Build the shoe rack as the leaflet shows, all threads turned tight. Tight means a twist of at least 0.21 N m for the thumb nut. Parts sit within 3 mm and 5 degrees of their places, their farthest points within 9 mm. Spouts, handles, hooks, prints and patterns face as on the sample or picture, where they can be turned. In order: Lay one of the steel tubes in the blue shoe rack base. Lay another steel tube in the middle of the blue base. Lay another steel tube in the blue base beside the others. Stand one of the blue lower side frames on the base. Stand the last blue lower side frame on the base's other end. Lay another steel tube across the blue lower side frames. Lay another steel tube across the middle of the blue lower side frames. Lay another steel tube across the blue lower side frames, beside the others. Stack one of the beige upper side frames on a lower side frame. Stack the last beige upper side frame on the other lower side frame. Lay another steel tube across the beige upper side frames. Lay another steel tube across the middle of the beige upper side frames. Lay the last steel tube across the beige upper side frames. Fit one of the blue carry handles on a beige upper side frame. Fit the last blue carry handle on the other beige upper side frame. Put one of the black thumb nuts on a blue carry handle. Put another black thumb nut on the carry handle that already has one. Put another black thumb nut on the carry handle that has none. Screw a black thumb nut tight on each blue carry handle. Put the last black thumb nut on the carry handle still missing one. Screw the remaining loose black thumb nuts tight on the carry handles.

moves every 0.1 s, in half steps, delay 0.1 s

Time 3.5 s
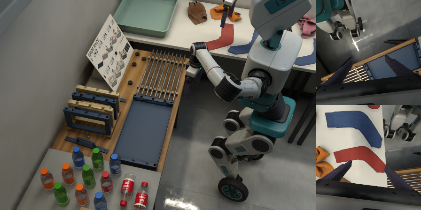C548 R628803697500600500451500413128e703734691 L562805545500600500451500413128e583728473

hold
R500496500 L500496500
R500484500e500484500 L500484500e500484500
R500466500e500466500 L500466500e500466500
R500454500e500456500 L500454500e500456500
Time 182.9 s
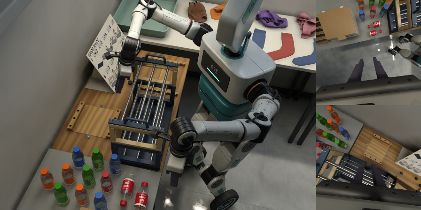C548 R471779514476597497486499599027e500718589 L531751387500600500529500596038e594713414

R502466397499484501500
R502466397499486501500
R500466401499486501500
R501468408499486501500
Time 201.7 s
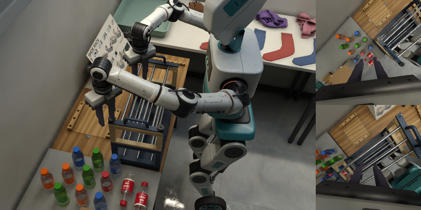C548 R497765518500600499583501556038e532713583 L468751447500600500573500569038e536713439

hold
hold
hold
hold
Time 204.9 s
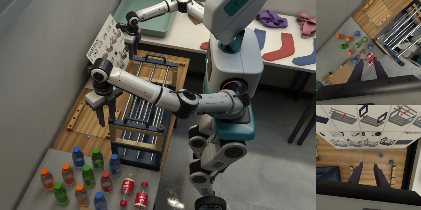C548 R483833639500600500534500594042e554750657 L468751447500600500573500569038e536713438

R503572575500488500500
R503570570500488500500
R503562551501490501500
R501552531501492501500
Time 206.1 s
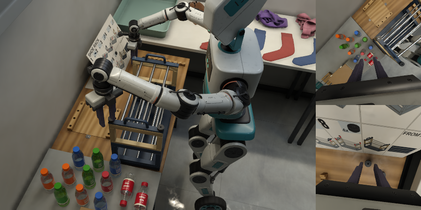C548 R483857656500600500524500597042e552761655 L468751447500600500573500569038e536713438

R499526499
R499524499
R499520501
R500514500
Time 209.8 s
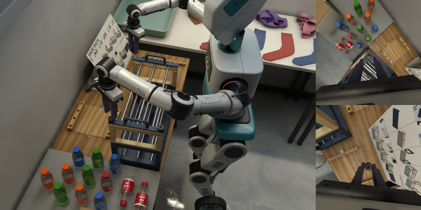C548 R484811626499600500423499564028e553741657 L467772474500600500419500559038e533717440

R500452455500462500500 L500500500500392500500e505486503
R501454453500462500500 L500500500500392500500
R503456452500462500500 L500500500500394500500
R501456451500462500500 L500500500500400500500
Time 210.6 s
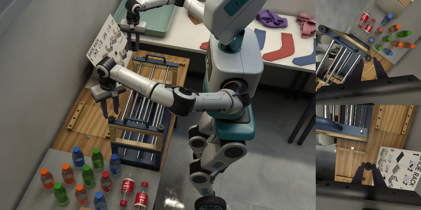C548 R485790605500600500401500512028e545732648 L467772474500600500415500447038e534713441

R501456451500462500500
R500456452500462500500
R503456452500462500500
R503456452500464500500
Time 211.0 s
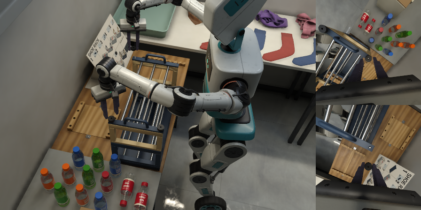C548 R485781594500600500402500482028e541728641 L467772474500600500415500447038e534713441

R501456451500464500500
R500456452500464500500
R501464459500468500500
R502470466500474500500e494474473
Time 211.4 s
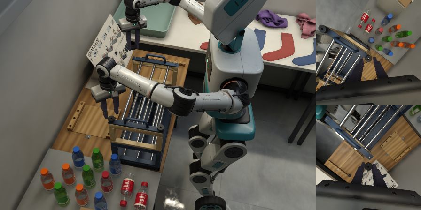C548 R485771584500600500410500456028e537724634 L467772474500600500415500447038e534713441

R501476475500480500500e500470479
R500482482500480500500e501478483
R499492490500456500500e498494491
R500498497500430500500e499500499
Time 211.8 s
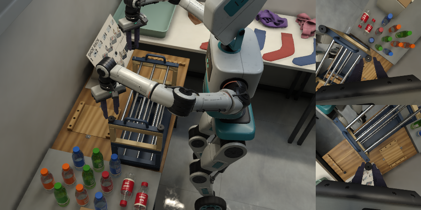C548 R486767579500600500420500440028e537719630 L467772474500600500415500447038e534714441

R500500500500416500500e504494502
R500500500500414500500
R500500500500414500500e500502500
R500502500500414500500
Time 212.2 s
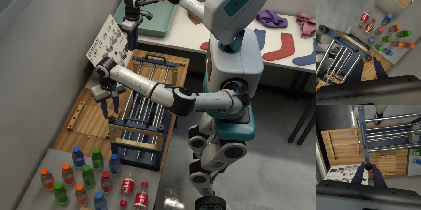C548 R486766578500600500470500404028e537719630 L467772474500600500415500447038e535714441

R501500501500414500500
R501500501500420500500
R500500500501450501500
hold
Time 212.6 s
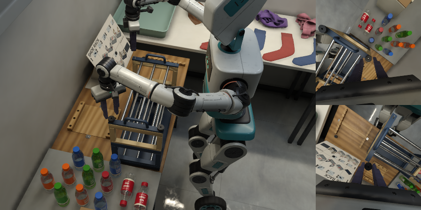C548 R486767579500600500532500405028e536721630 L467772474500600500415500447038e534714441

hold
hold
R504512502499500499500
R507526502
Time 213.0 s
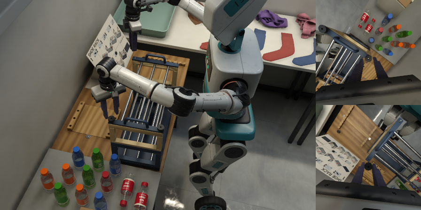C548 R486767579499600500532500405028e537721631 L467772474500600500415500447038e535714441

R510538505
R510542505501500499500
R508538503
R503530500
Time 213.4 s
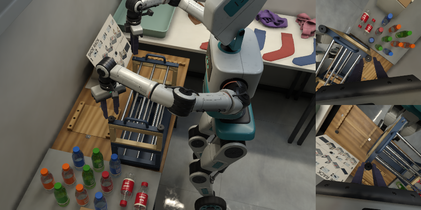C548 R488776579500600500533500405028e537725634 L467772474500600500415500447038e534714441

R500522500
R500514500
R500510500
R500510500e503498503
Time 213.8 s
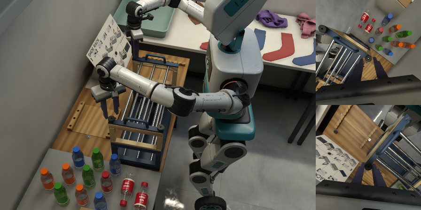C548 R488779579501600500533500405028e537727634 L467772474500600500415500447038e534714441

R500508500
hold
hold
R500504500 L499504501500494500500
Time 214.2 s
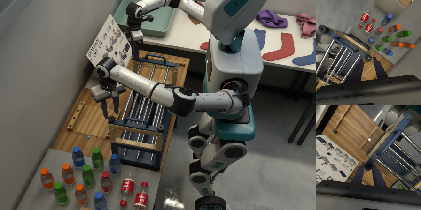C548 R488781579501600500533500405028e537727635 L467772474500600500415500447038e534714441

R500506500 L499508501500488500500
L499512501500482500500
R500502500 L500514500500480500500
L500520500500486500500
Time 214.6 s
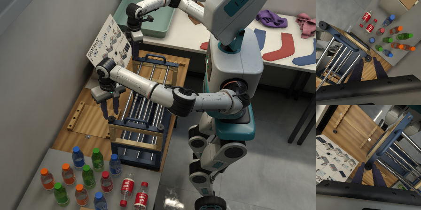C548 R488781579500600500533500405028e537727635 L467774474500600500421500439038e534714441

L500526500
L500530500500498500500
L499528501
L500516500
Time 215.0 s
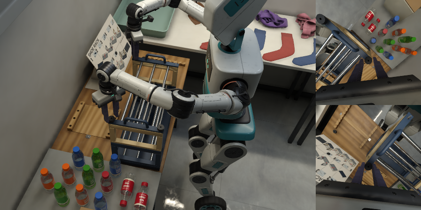C548 R488781579500600500533500405028e537727635 L467780474500600500424500435038e534716440

hold
hold
L500500500500500500462
hold
hold
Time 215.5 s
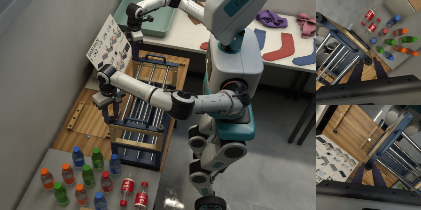C548 R488781579500600500533500405028e537727635 L467781474500600500424500435038e534717439

hold
hold
hold
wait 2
R500502500500544500500 L499500501500544500500e500500500
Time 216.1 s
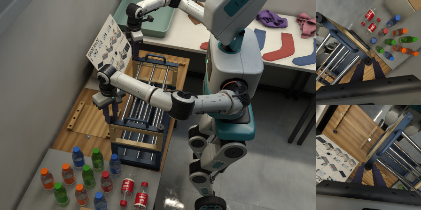C548 R488781579500600500529500404028e537727635 L467781474500600500421500438029e534717439

R500502500500586500500 L499500501500590500500
R500502500500602500500 L500500500500606500500
R500502500500604500500 L500500500501606499500
R500502500500604500500 L500500500501606499500
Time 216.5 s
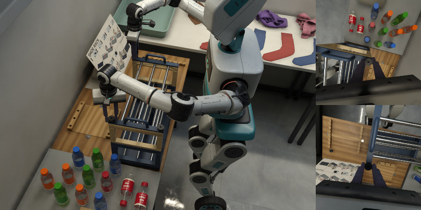C548 R488781579500600500463500407028e537726635 L467781474500600500400500502029e533719439

R500502500500602500500e506486500 L500500500500608500500
R500502500500602500500 L500500500500608500500
R500502500500604500500 L500500500500606500500e499504499
R500502500500604500500 L500500500500606500500
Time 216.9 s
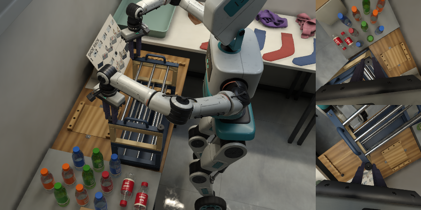C548 R488781579500600500408500460028e538723635 L467781474500600500433500574029e533721438

R500502500501602499500 L500500500500606500500
R500502500501602499500 L500500500500606500500
R500502500500604500500e506484497 L500500500500608500500
R501502501500604500500 L500500500499608499500
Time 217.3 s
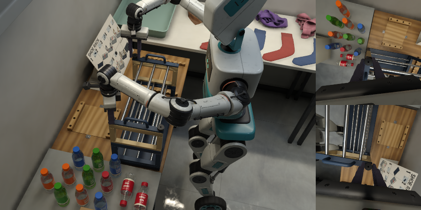C548 R488781579500600499411500545028e539720634 L467781474500600500517500599029e532723437

R500502500501604499500 L500500500499606499500
R500502500501602499500 L500500500500606500500e499504499
R500502500500602500500 L499500499500606500500
R500502500500604500500 L500500500500608500500
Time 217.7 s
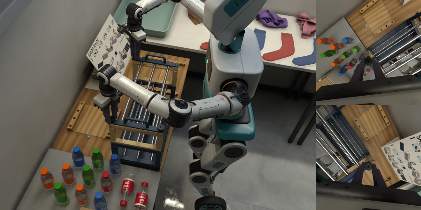C548 R488781579500600500468500595028e540717634 L467781474500600500583500556029e532724437

R500502500501604499500e506482495 L500500500500608500500
R501502499501602499500 L500500500500606500500
R500502500500602500500 L500500500500606500500
R500504500500604500500 L500500500500608500500
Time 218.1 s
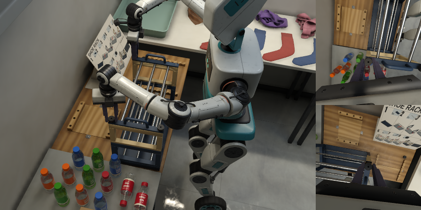C548 R488781579500600500543500590028e541714633 L467781474500600500598500479029e531726437

R500504500501604499500e508480491 L500500500500608500500e500500500
R500504500501604499500 L500500500500606500500
R500504500501602499500 L500500500500606500500
R500504500501602499500 L499500501500608500500
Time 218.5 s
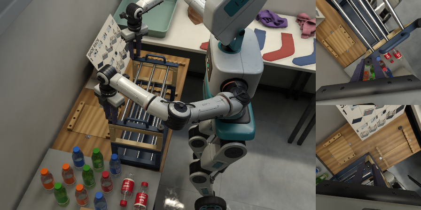C548 R488781579500600500591500542028e543710631 L467782474500600500561500421029e531727437

R500504500501604499500 L499500501500608500500
R501504501501604499500 L499500501500606500500
R501504501501596499510e509478486 L500500500500598500510
R500504500501560499500 L500500500500562500509
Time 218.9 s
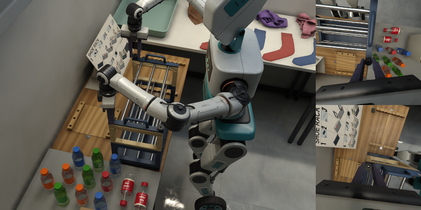C548 R488781579500600500595500468028e544706629 L467782474500600500487500401029e531729437

L500500500500522500500
hold
R500502500 L500502500500500500500
hold
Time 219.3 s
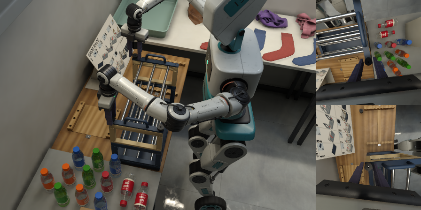C548 R488782580501600500591499460038e544705628 L467782474500600500477500403038e531729436

R501498499500492500500 L500500500500492500500
R500498500499456501500 L500500500500456500500e501490501
R500498500499418501500 L500500500500418500500
R500498500500400500500 L499500501500400500500
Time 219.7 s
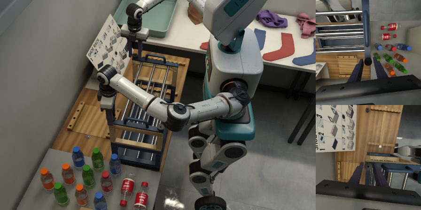C548 R488782579500600500600500500038e544707630 L467782474500600500519500402038e531728437

R500498500500396500500 L499500501500396500500
R499500501500396500500 L500500500500396500500
R499500501500396500500 L500500500500396500500
R500500500500398500500e494514505 L500500500500396500500
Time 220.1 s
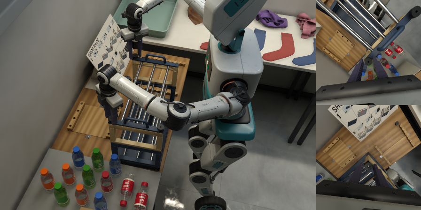C548 R488781579500600500577500564038e542712632 L467782474500600500577500436038e531727437

R500502500500398500500 L500500500500396500500
R500500500500396500500 L501500499500396500500e504488499
R500500500499396499500 L500500500500396500500
R500500500497396500500 L500500500500396500500
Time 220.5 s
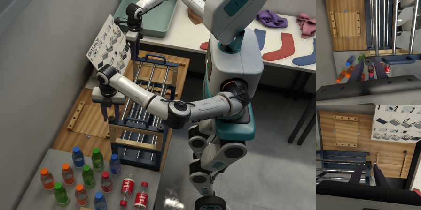C548 R488781579501600500510500600038e541715633 L467782474500600500600500509038e532725437

R500502500499396501500 L500500500500396500500
R500500500500396500500e497510503 L500500500501398501500
R500500500500396500500 L500500500501398501500
R500500500500396500500 L499500499500396500500
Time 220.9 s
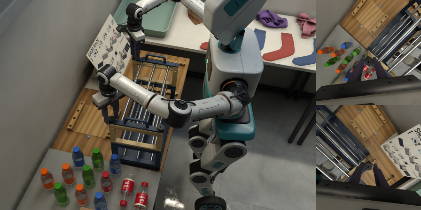C548 R488781579500600500429500570038e540718634 L467782474500600500556500583038e532724437

R500500500500396500500 L500500500500396500500e503488503
R500500500500396500500 L501500501500396500500
R500500500499398499500 L500500500500396500500
R500500500499398499500e499506501 L500500500500396500500
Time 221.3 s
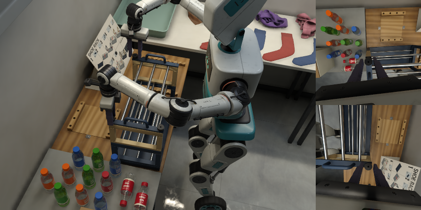C548 R488781579501600500400501510038e538722634 L467782474500600500491500600038e533722437

R500500500500396500500 L500500500500396500500
R501500499499396501500 L500500500500396500500
R500502500500396500500 L500500500500396500500
R499500501500396500500 L500500500500396500500e504484504
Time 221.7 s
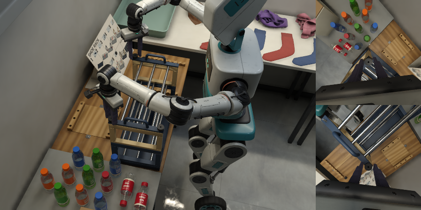C548 R488781579500600500423500436038e538724635 L467782474500600500423500564038e533721438

R500500500500396500500 L500500500500396500500
R500500500500396500500 L500500500500396500500
R500500500500396500500 L500498500500398500500
R500500500499396499500e500502500 L500500500500398500500
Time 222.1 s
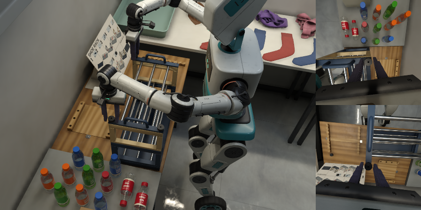C548 R488782579500600500491500400038e537727635 L467782474500600500400500491038e534718439

R500500500499404499500 L500500500500404500500
R500500500500440500500 L500500500500438500500
hold
hold
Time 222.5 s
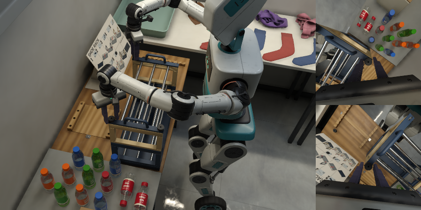C548 R488781579501600500536500407038e537727635 L467782474500600500415500447038e534717439

R500500500500500500500
hold
R500500500500500500461 L500500500501500499462
hold
L500500500500500500500
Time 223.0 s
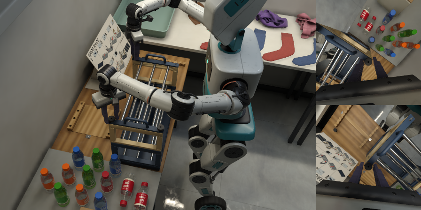C548 R488781579501600500536500407031e537727635 L467782474500600501415500447038e534717439

hold
hold
hold
R500500500500508500500 L500500500500508500500
R500500500500544500500 L500500500500544500500
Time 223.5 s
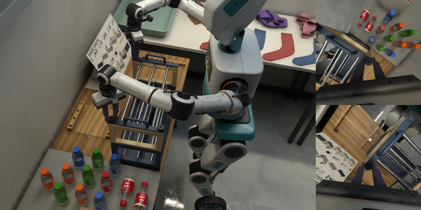C548 R488781579501600500536500407028e537727635 L467782474500600500415500448029e534717439

R500500500500582500500 L500500500500584500500
R500500500500600500500 L500500500500602500500
R500500500500604500500 L500500500500604500500
R500500500500604500500 L500500500500604500500e500504497
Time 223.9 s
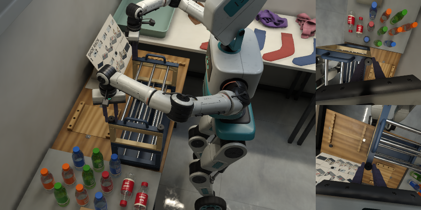C548 R488782579501600500466500406028e537726635 L467782474500600500401500516029e533720438

R500500500501604499500 L500500500500606500500
R500500500501604499500e503486497 L500500500500606500500
R500500500501604499500 L500500500500606500500
R500500500503604500500 L500500500500606500500
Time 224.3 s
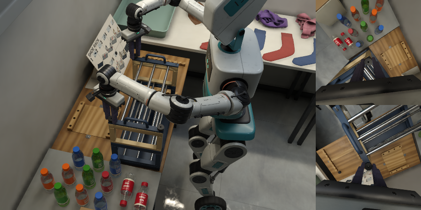C548 R488782579501600500414500448028e538724635 L467782474500600500435500576029e533721438

R501500501501604499500 L500500500500604500500
R501500501500604500500e506482497 L500500500500604500500
R500500500500604500500 L500500500500606500500
R500500500501604499500 L500500500500606500500
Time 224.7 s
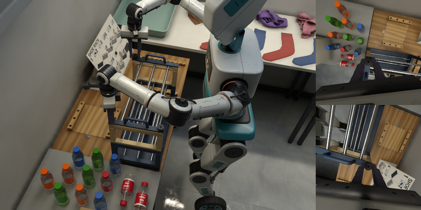C548 R488782580500600500403500524028e539720634 L467782474500600500508500600029e532723437

R500500500501604499500 L500500500500606500500e499504499
R500500500500604500500 L500500500500606500500
R500500500500604500500 L500500500500604500500
R500500500500604500500e506482495 L500500500500604500500
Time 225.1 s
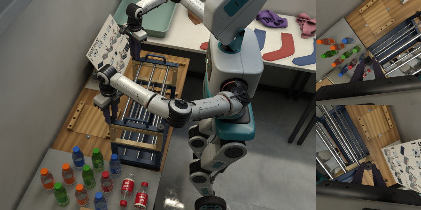C548 R488782580500600500457500590028e540718634 L467782474500600500583500556029e532725437

R501500499500604500500 L500500500501606499500
R501500499500604500500 L500500500500606500500
R500500500501604499500 L500500500500606500500e500500500
R500502500501604499500 L500500500500606500500
